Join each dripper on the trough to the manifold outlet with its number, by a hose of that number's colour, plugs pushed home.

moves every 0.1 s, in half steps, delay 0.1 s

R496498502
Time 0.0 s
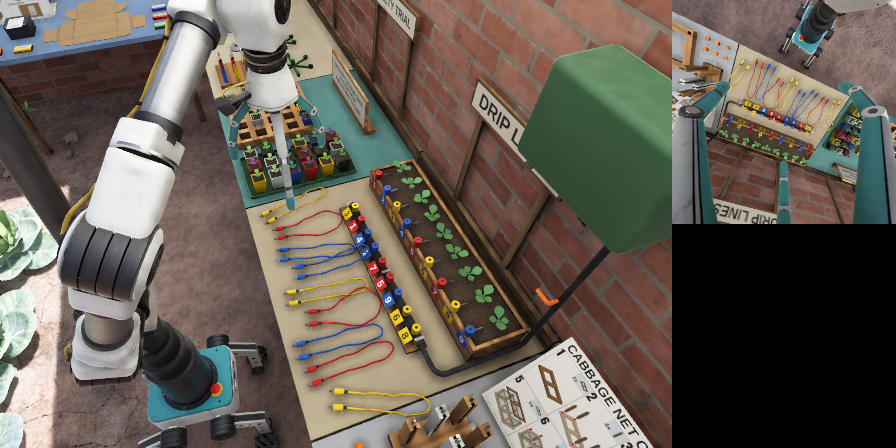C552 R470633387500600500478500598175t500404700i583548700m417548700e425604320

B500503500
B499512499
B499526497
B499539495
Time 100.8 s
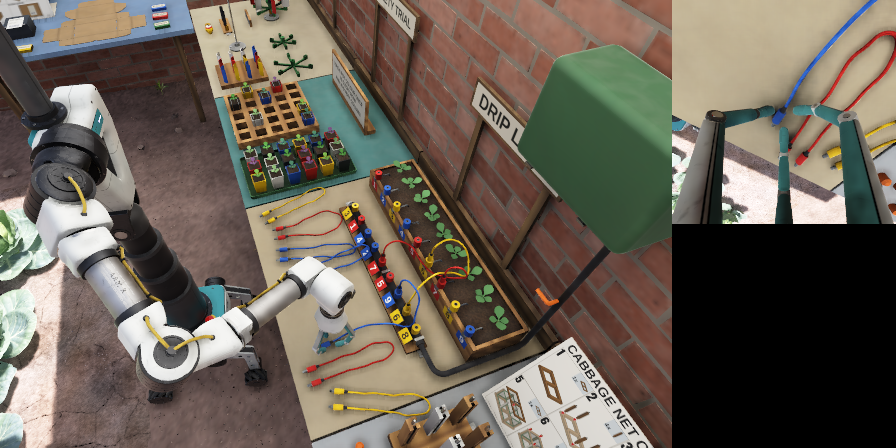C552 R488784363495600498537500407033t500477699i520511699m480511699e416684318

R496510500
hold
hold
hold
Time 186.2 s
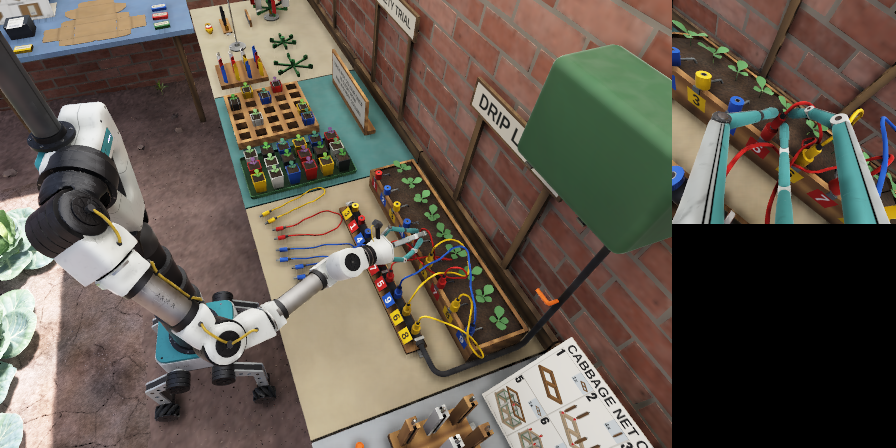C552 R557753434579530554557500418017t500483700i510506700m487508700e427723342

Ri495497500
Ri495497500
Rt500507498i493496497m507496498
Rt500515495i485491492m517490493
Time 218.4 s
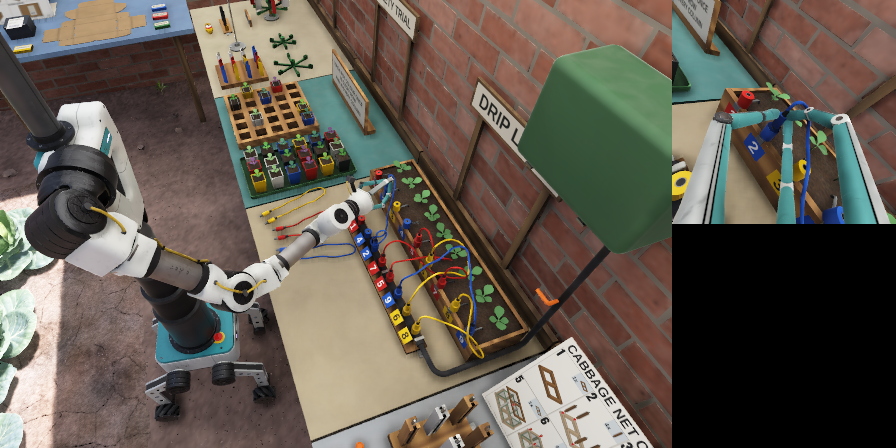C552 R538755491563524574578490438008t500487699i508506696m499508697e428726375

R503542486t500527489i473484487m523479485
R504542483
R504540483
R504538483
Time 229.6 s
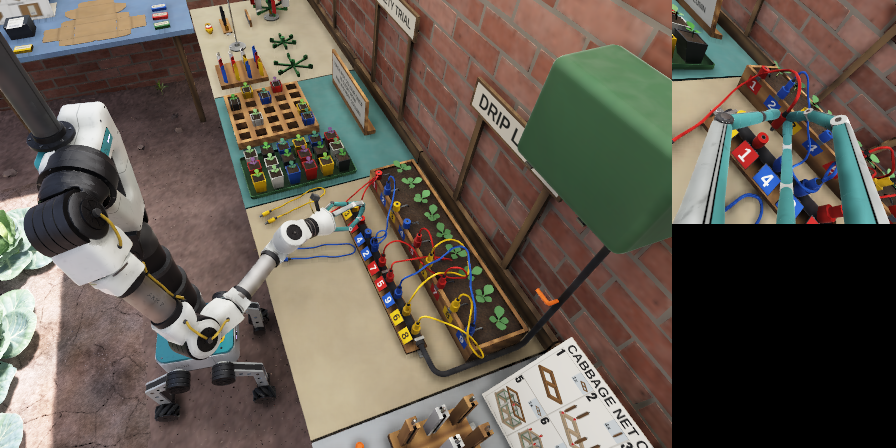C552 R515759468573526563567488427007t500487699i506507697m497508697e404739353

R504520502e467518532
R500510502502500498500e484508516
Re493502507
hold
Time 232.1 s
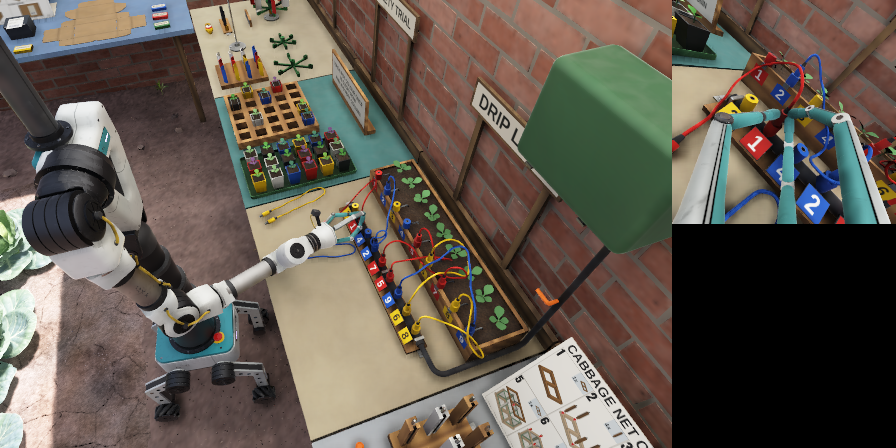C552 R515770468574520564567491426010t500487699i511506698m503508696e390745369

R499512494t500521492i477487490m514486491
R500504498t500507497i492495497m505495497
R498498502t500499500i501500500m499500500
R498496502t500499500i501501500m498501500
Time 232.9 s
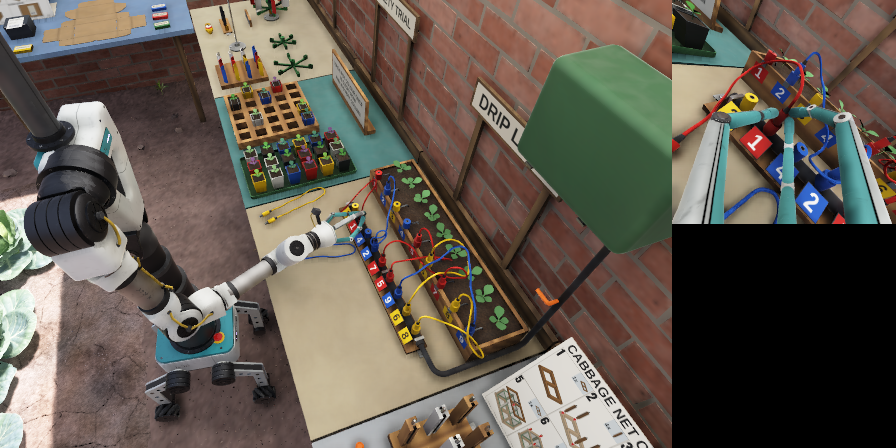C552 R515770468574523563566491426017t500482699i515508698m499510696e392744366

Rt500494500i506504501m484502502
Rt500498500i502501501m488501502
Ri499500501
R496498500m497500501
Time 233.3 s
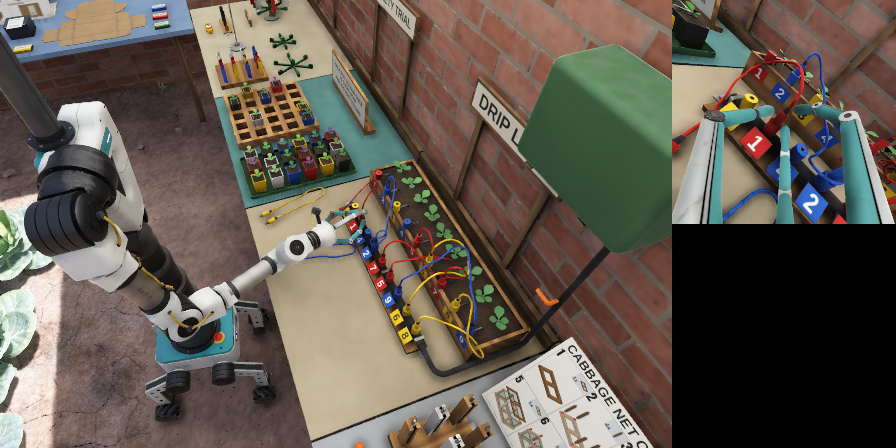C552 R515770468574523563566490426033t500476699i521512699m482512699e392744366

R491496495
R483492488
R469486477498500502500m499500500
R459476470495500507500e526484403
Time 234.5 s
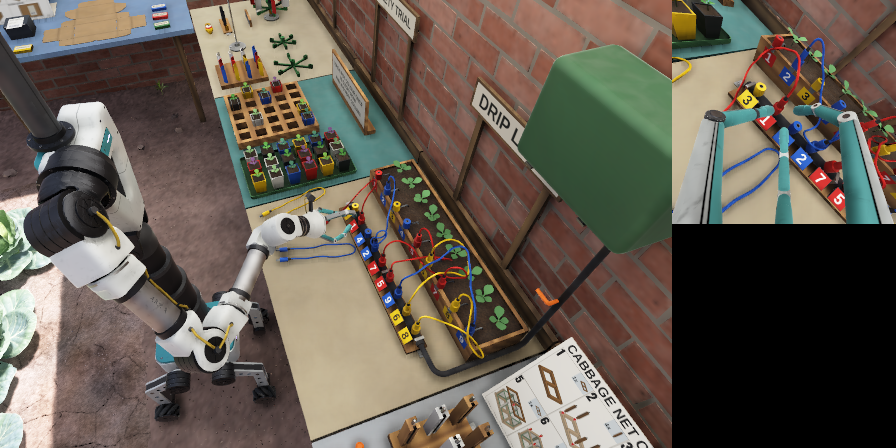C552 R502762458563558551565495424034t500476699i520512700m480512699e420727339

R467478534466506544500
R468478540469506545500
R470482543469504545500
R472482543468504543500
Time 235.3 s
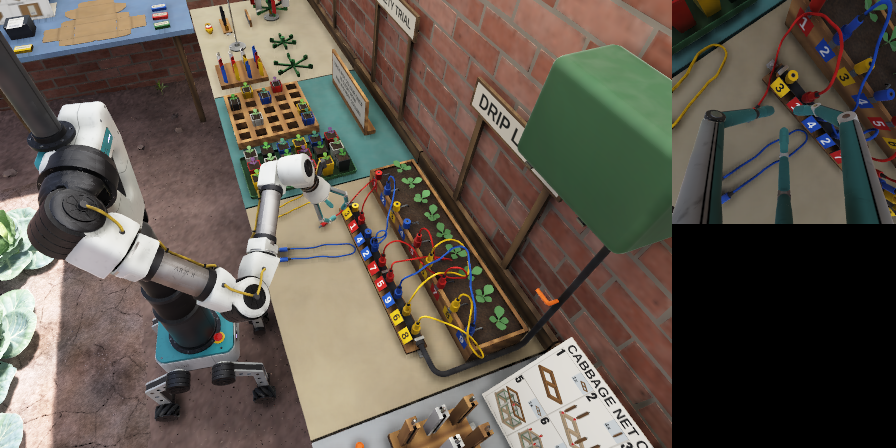C552 R492761468530593523562499422034t500476699i520512700m480512699e440716368

R479524534470506543500
R481528534470506541500
R483534532472506539500
R487540528477504533500
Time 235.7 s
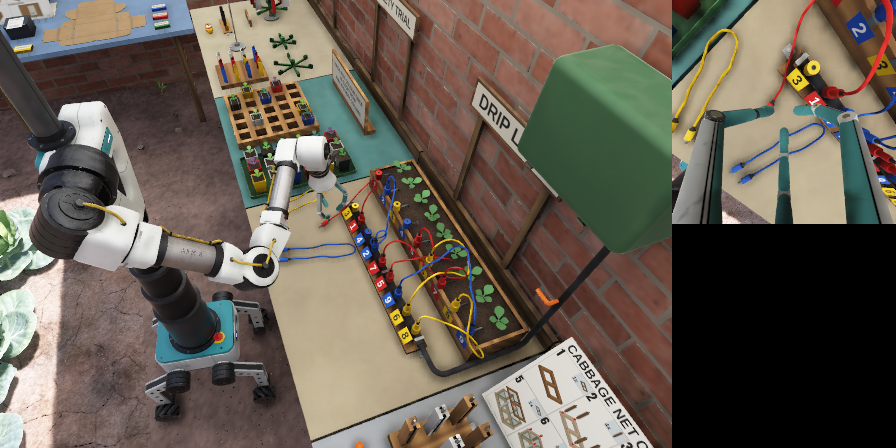C552 R488766472509599507560500420034t500476699i520512700m480512699e444709385

R488548519482504524500
R491552511
R494548505495502507500
R496538502
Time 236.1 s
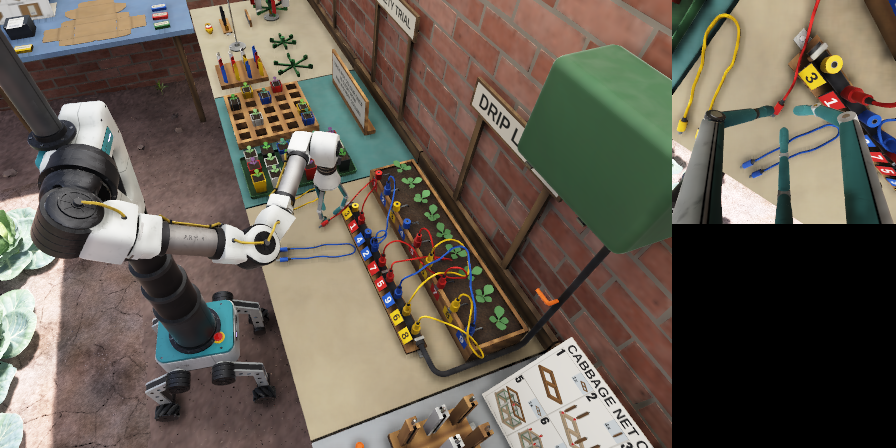C552 R486774473498600499558500419034t500476699i520512700m480512699e443707394

R498522500
hold
R496502502
hold
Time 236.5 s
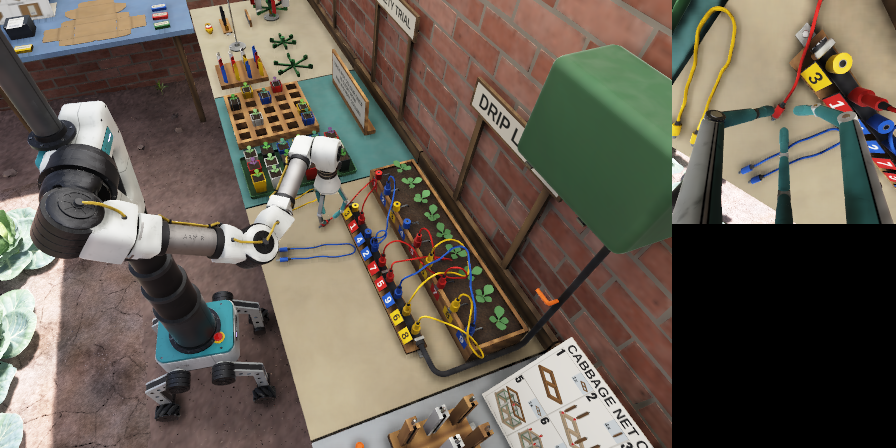C552 R486777473498600499558500419034t500476699i520512700m480512699e442708395

hold
R498498502
R498500502
R498504502
R498512502
R496524502
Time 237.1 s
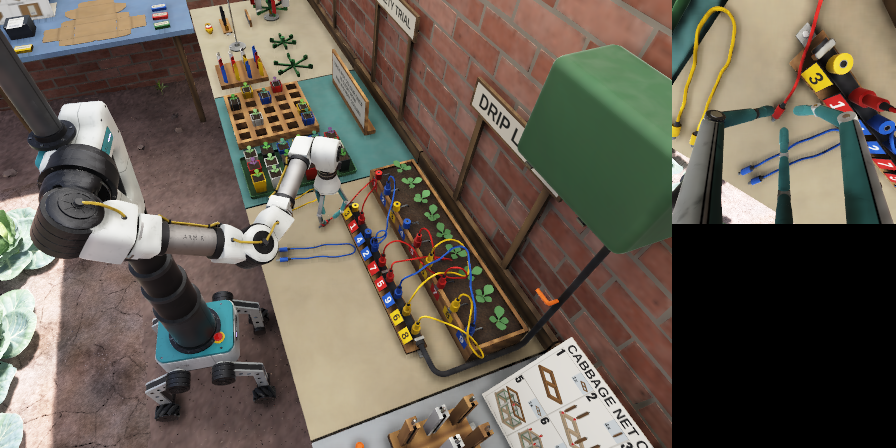C552 R486777473498600499558500419034t500476699i520512700m480512699e442708395

R496532502
R496536502
R496534502e497502506
R496528500
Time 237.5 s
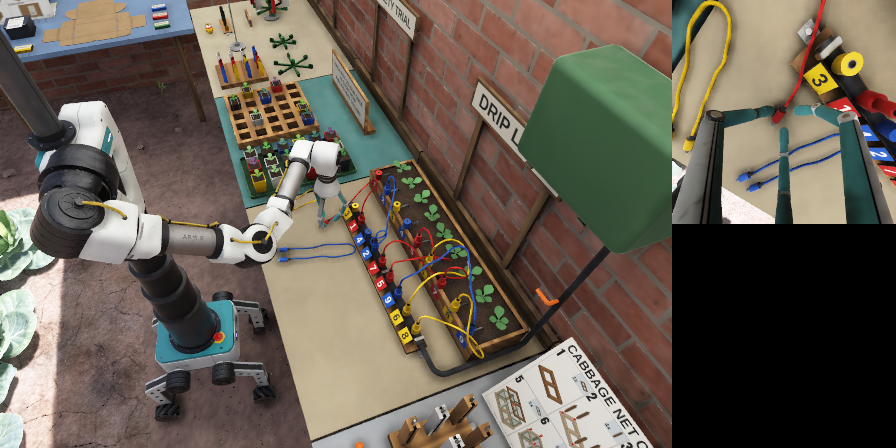C552 R486783474498600499558500419034t500476699i520512700m480512699e441709396

R498520500
R498510500
hold
hold
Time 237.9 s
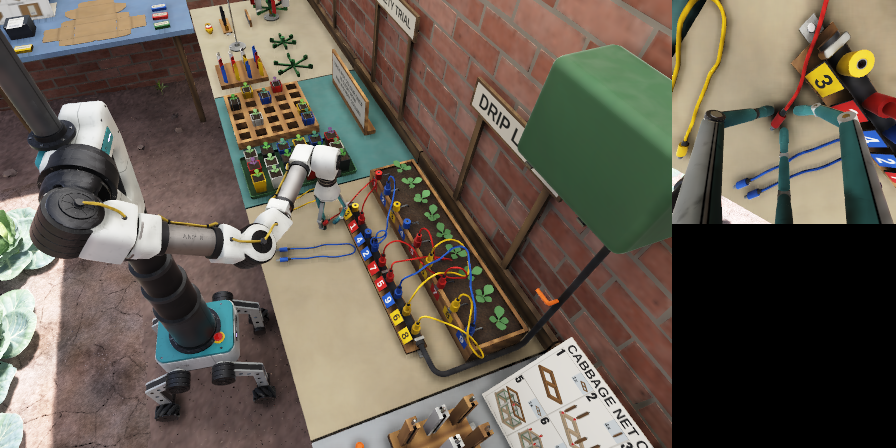C552 R486785474498600499558500419034t500476699i520512700m480512699e440709396

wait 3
R498500500
hold
hold
Rt500504500i496497500m504498500
R498498500
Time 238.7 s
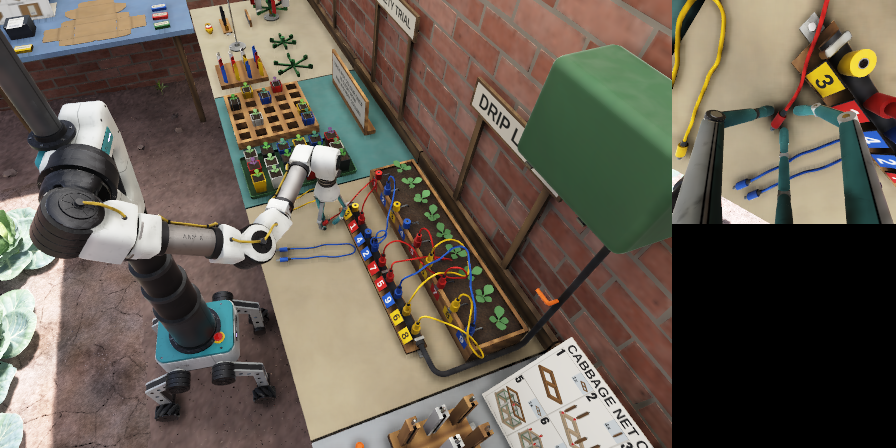C552 R486786474498600499558500419034t500477699i520512700m480512699e440710396

Rt500504500i496497500m504498500
Rt500504500i495498500m504497500
Rt500504500i495498500m504497500
Rt500504500i495497500m504498500
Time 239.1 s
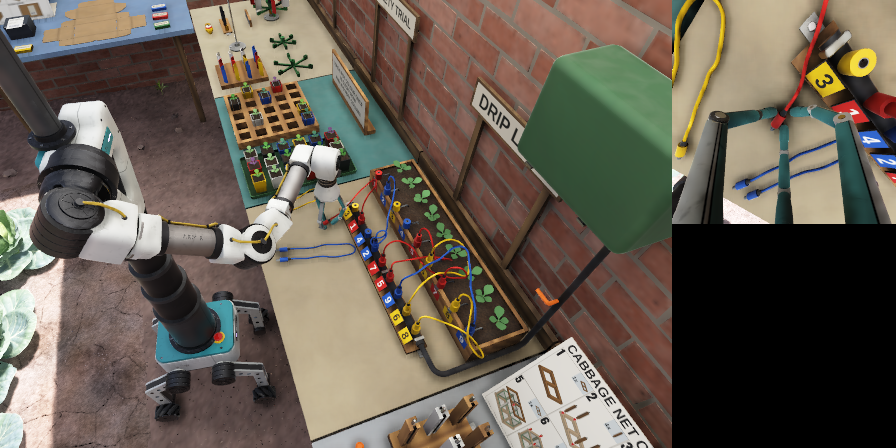C552 R486786473498600499558500419020t500483699i513508700m485509699e440710395

Rt500499500i496497500m500499500
Ri496497500m499500500
Rt500503499i497498499m503497499
Rt500508498i493496497m509495497
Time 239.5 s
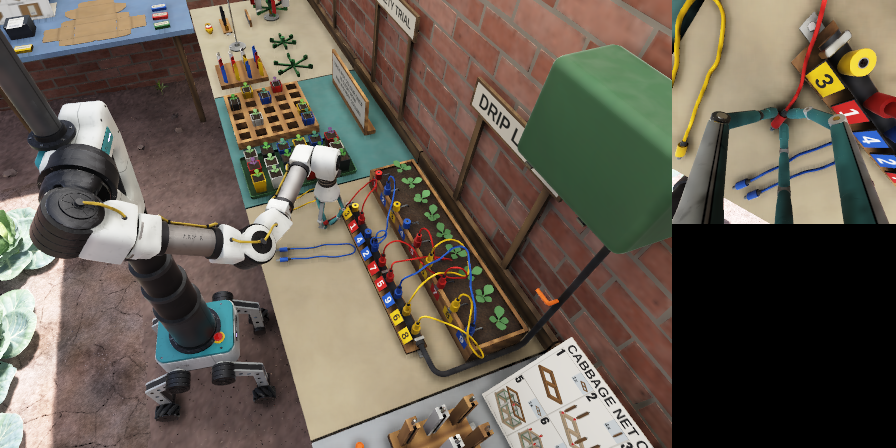C552 R486786473498600499558500419016t500482699i509505700m486508700e440710395

hold
Rt500508498i493495497m507495498
Ri494494497
Rt500508498i494493497m504495498
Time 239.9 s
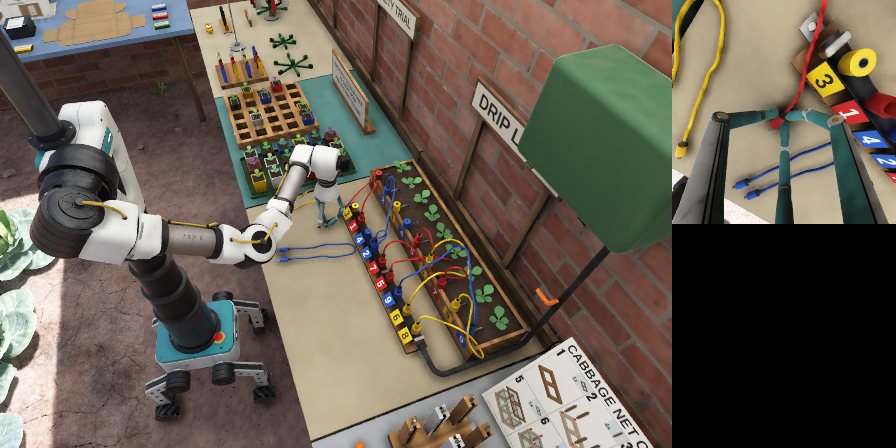C552 R486786473498600499558500419010t500484699i506505699m491507699e440710395

hold
Rt500509497i494493496m505494497
Ri494492496
hold
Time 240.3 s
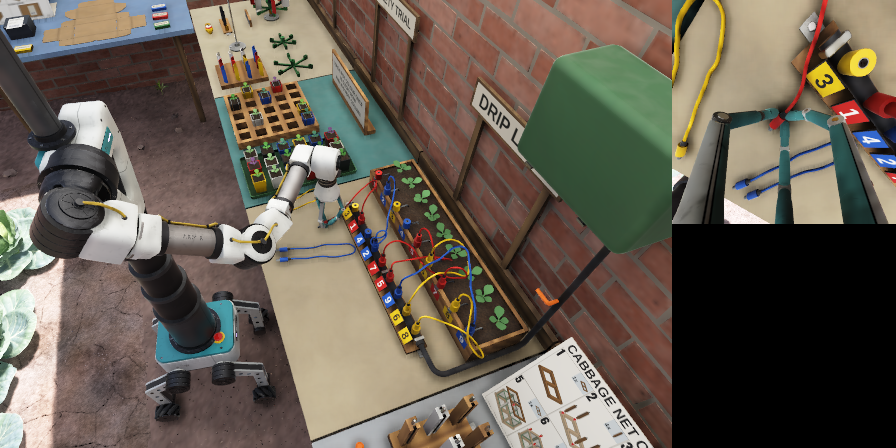C552 R486786473498600499558500419010t500484699i506505698m491506698e440710395

Rt500510497
R498494500t500515495i489488494m510491495
R498486500t500519493i484486491m515488493
R498470502i484485491m515487493
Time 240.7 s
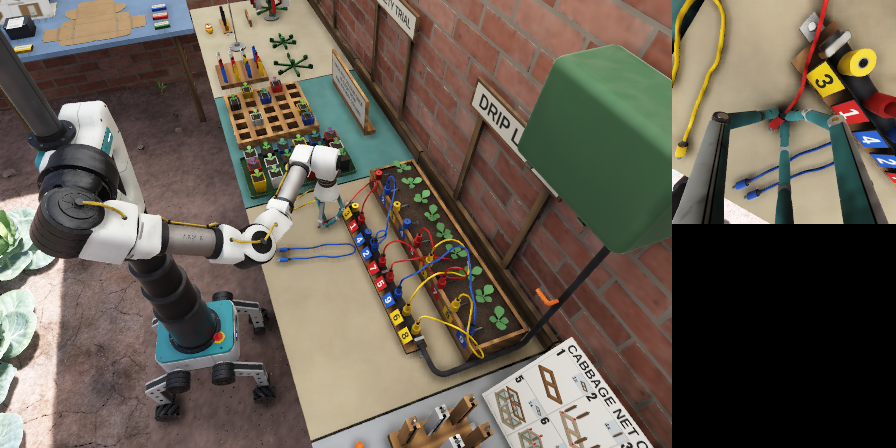C552 R486785473498600499558500419008t500484699i505504698m493506698e440710395

R498450504502500498500t500519493i481488490m518488491
R499428508507498491500m518488491
R499410514514494482500t500520493i481487490m518487491
R502396518521492474500i481486490m518486491e514504444
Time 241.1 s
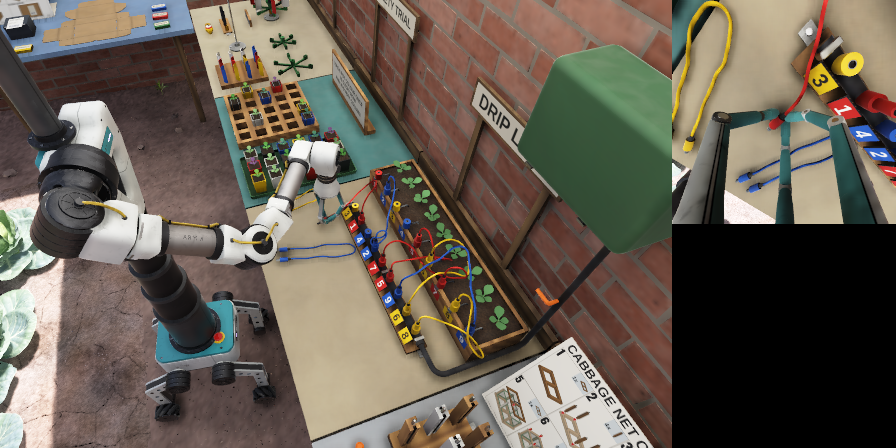C552 R486778474500600500559500419007t500485698i504505697m494506697e442709392

R502390522527490467500t500520493i480486490m519486491e514506438
R505386526530490463500e512506438
R505386528532488460500e508506443
R505386530532488460500e505504449
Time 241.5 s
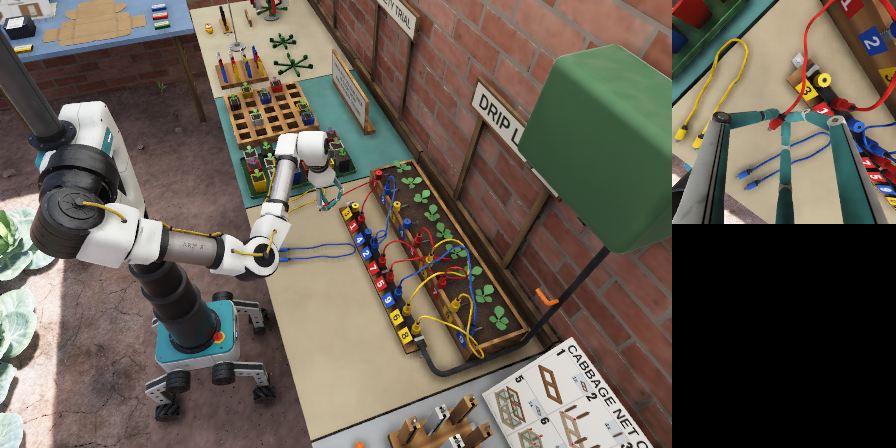C552 R489759479519597517563501423006t500485699i504505697m495506697e444710383

R505388530532488460500e503502453
R513396531532488460500e502502458
R524410536532490458500e500504462
R544430540532490458500
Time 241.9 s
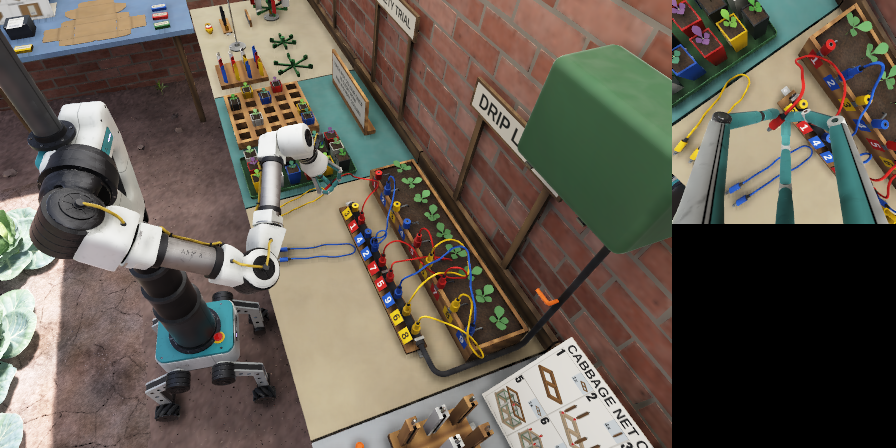C552 R491744484535588533568501426006t500485699i504505697m495506697e444711376

R563452546532488458500
R580472550532488458500
R590484553532488458500e488516483
R594492557532488458500e485518491
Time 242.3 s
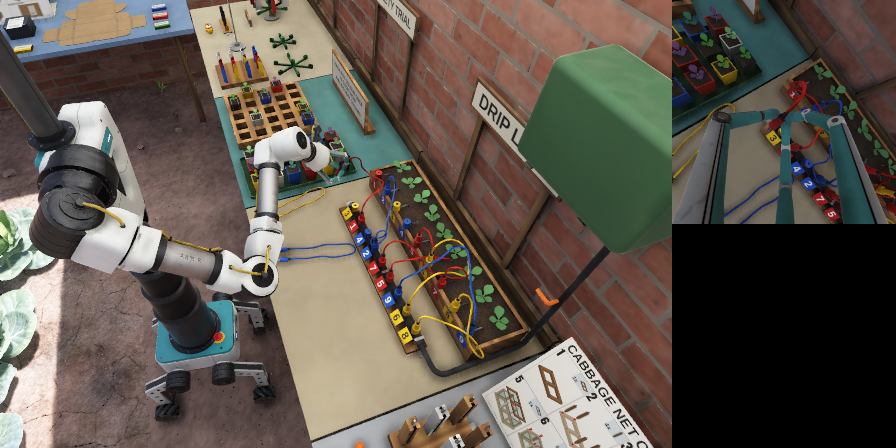C552 R502736492550572549572498430006t500485699i504505697m495506697e443713373

R596496556534488458500e482520500
R596508552534488458500e475528511
R595520548534488458500
R587540541530488461500
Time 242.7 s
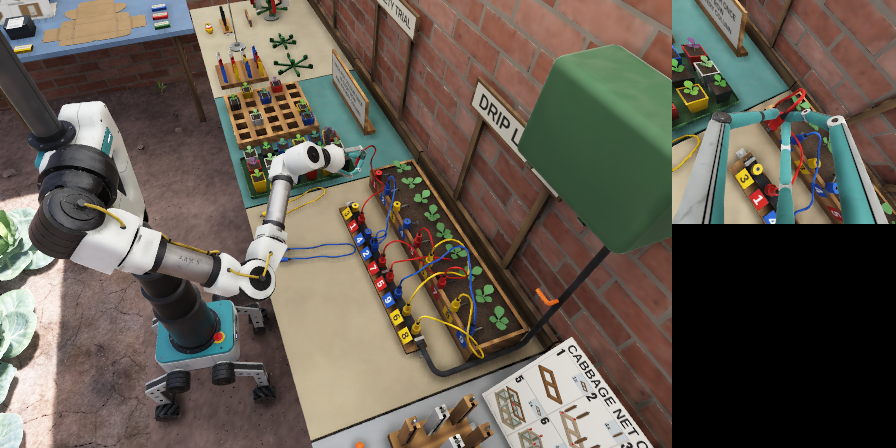C552 R518734501559551563575494434006t500485699i504505697m495506697e440716374

R576554534529490465500
R557564526521492472500
R538564518514494480500
R519556512509496489500
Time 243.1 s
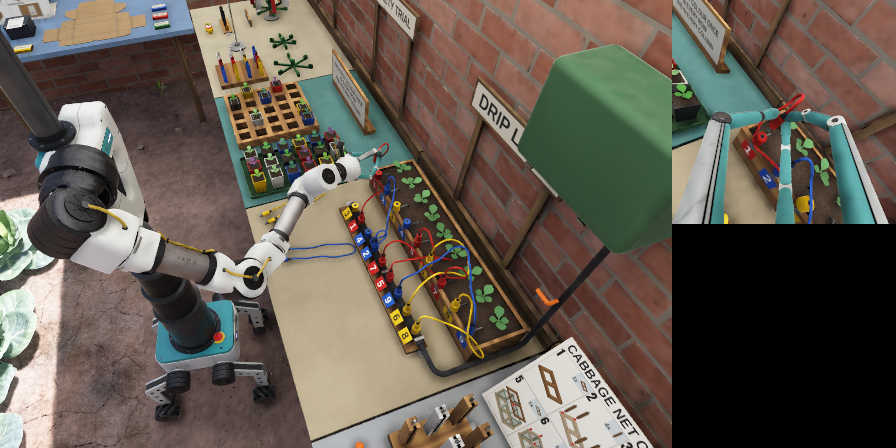C552 R530741507563530572577490437006t500485699i504505697m495506697e432723382

R509544507
R502528504
R500514502
hold
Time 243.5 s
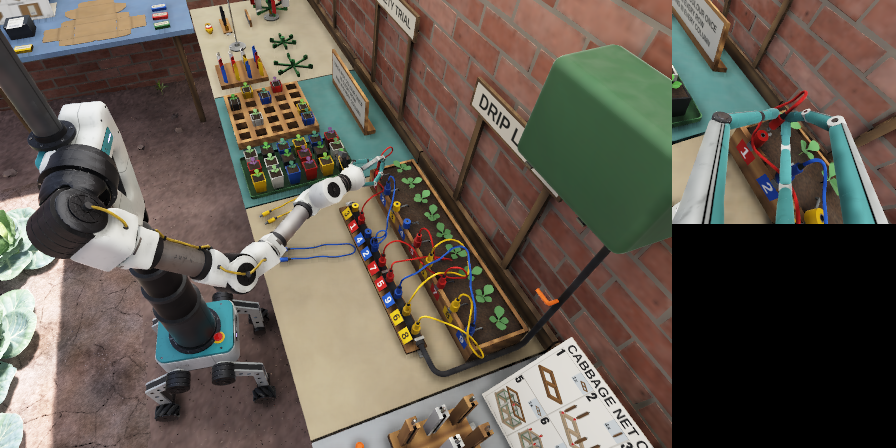C552 R532748508563526573577489438006t500485699i504505697m495506697e428725387

hold
hold
R498502502498500496500t500524491i476484487m522484488
R498508504493498495500t500526490i473482485m525482486
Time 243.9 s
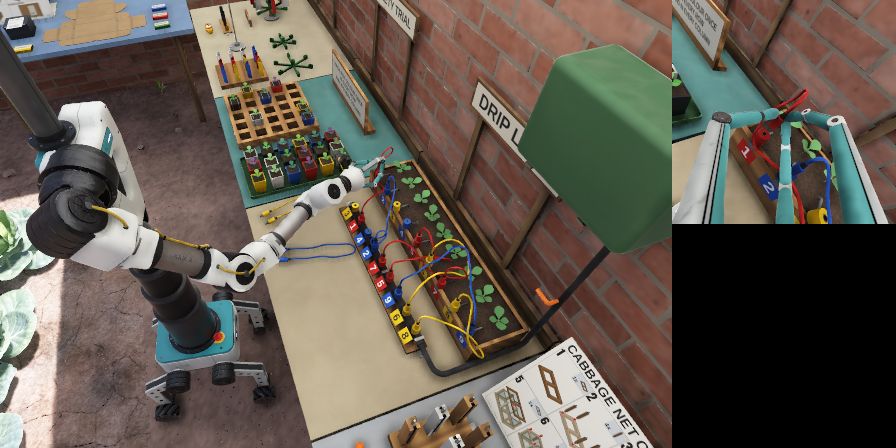C552 R533748508563526573577489437006t500486698i504505697m495506697e427725387

R499516506491498493500t500527489i473482484m526481485
R499520506491498493500
R499524506493498495500
R496524504
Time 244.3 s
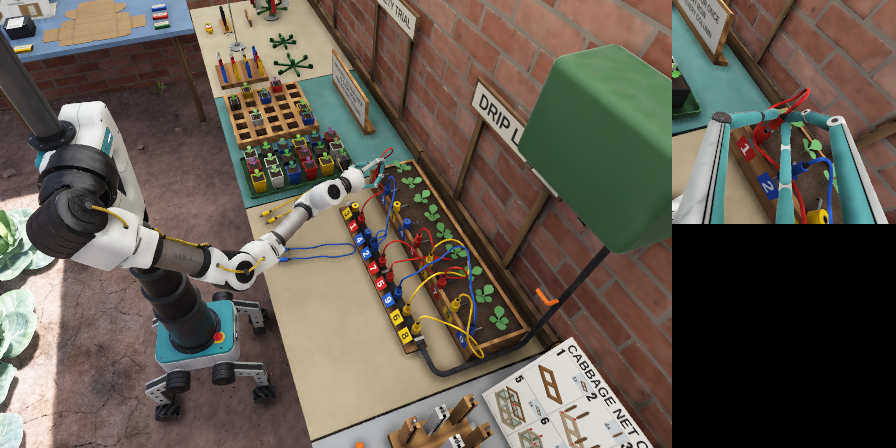C552 R533751509563527573577484439006t500486698i503505697m495506697e426725389

R498524502
R498528496
R499534494
R499540492
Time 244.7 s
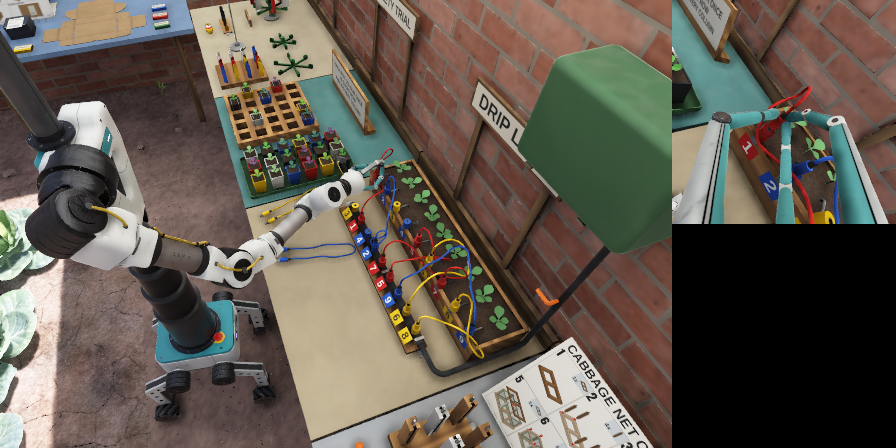C552 R532754509563526573578483439006t500486698i504505697m496507697e425726391

R501540492
R501544488
R502544484
R504544481
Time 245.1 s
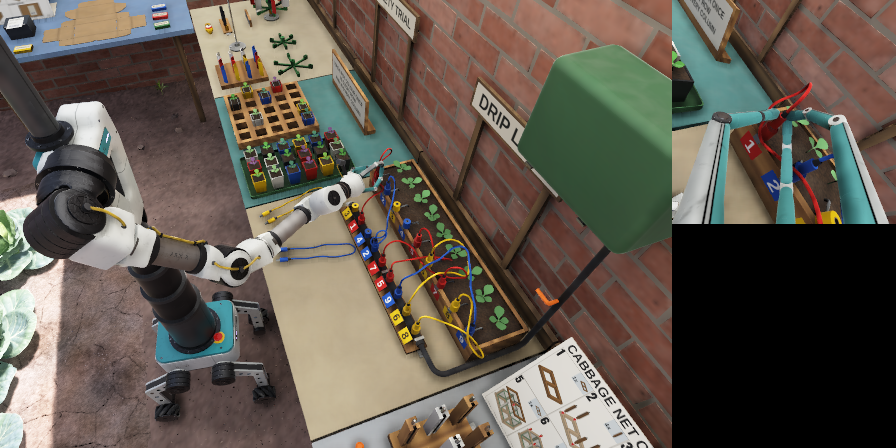C552 R532756509563525574578483440007t500486698i507505698m498507697e423727393

R504536481
R504536481
hold
hold
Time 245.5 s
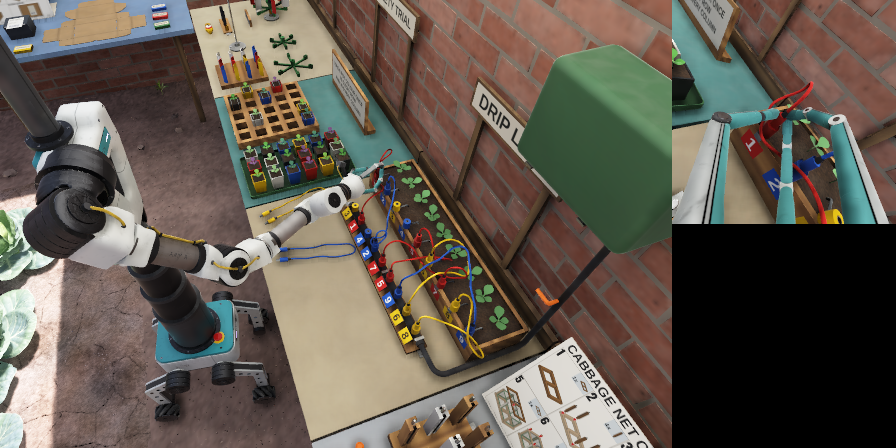C552 R532756509562524574578483440007t500486698i507505698m499507697e423727393

R503526488
R501516492t500526490m522481486
R500506498t500518493i479487489m513487491
R498500500t500503499i498498498m495497499
R498498502t500492501i512506501m483504502
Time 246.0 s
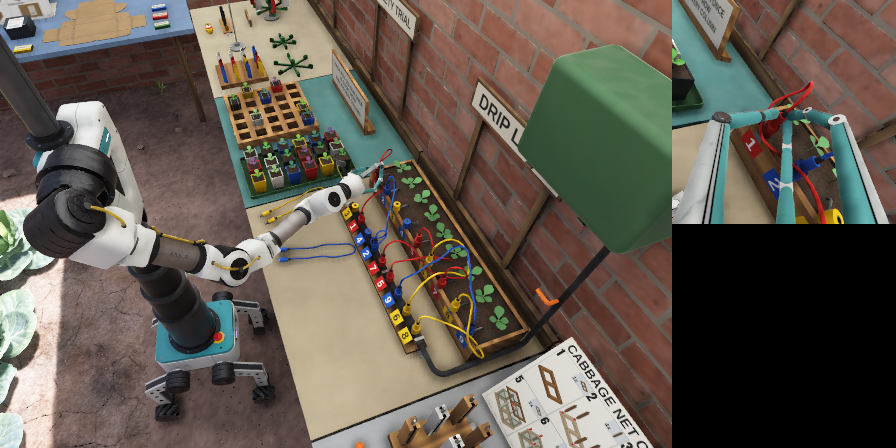C552 R532756509563526574578483439007t500485698i507505698m498507697e424726392

Rt500491501i514507502m481505503
Rt500492501i513506502m485505503
Rt500497501i505502501m495502501
Rt500500501i501500500m500501500
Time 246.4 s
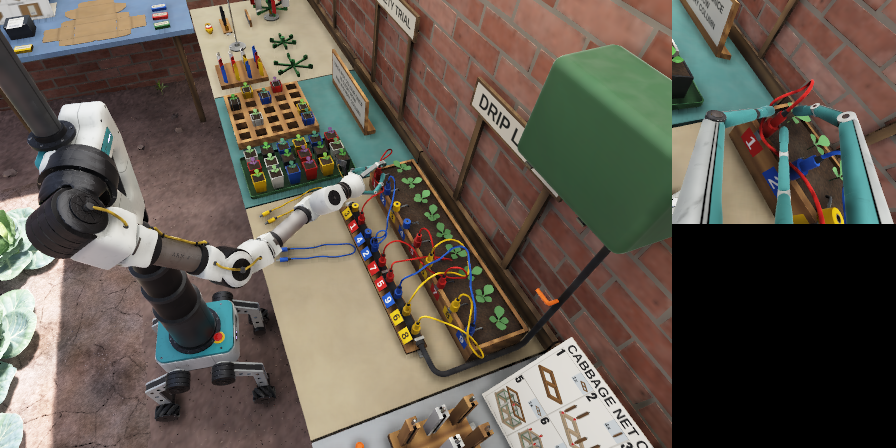C552 R532756509563527573578483439036t500475699i521512699m479512699e424726392

Rt500501500i499500500m501500500
Rm501500500
hold
R496498500
R491496493e508500481
R482490484e510504463
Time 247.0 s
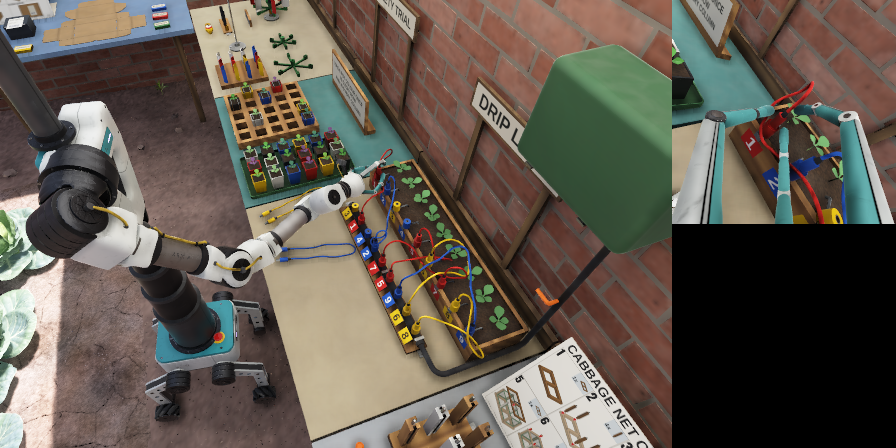C552 R532756509563527573578483439035t500476700i521512699m479512699e424727391

R468480465496502502500e516504426
R452470449493502509500e524500397
R437458432488504517500e543484369
R424452421481506526500e558464361
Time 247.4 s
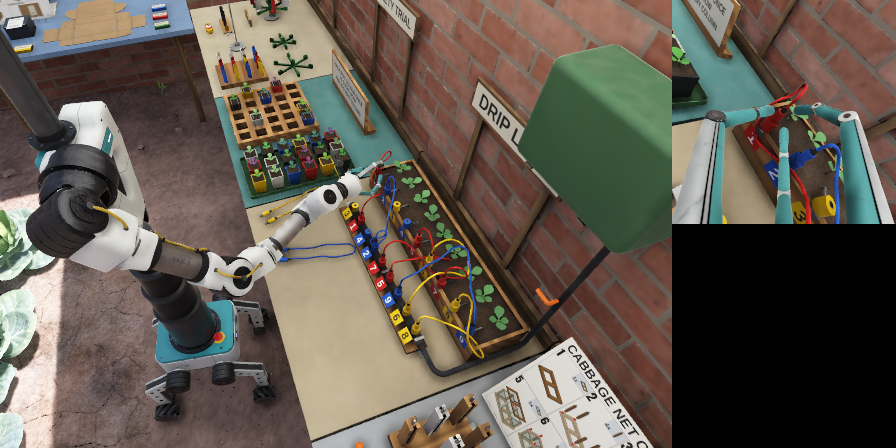C552 R528753503563530571577483439035t500476700i521512699m479512699e427727378

R415446412475508533500e567444368
R408446409470510537500e565434387
R406442407466510542500e561430409
R406442409466510542500e555432432
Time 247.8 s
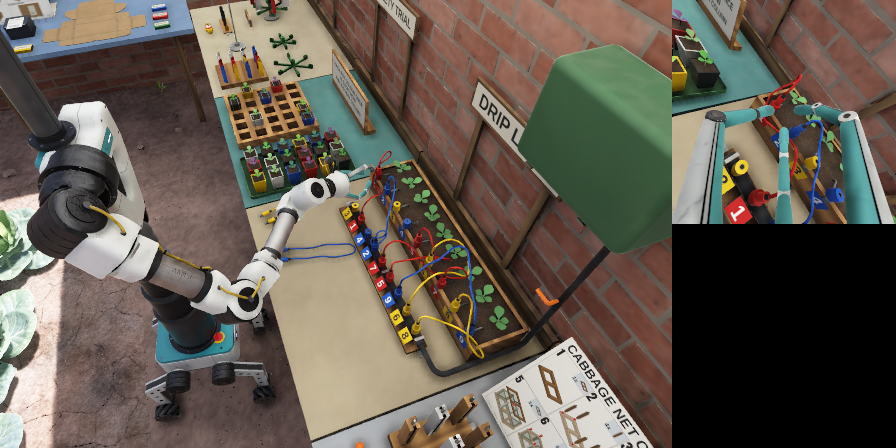C552 R516746489560548564576488436035t500476700i521512699m479512699e436719359

R406444411464510544500e551434452
R405448419464510544500e545440473
R401464442464510544500e541452504
R398486470466512542500e534466535
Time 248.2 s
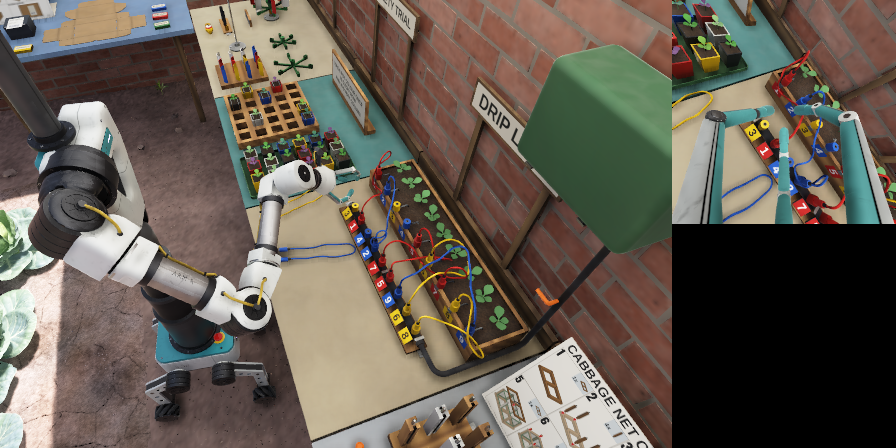C552 R502740474551570550575494434035t500476700i521512699m479512699e443710353

R392512503466512542500e525482570
R386532526466512542500e518492593
R384546540466512542500
R382552546466512542500
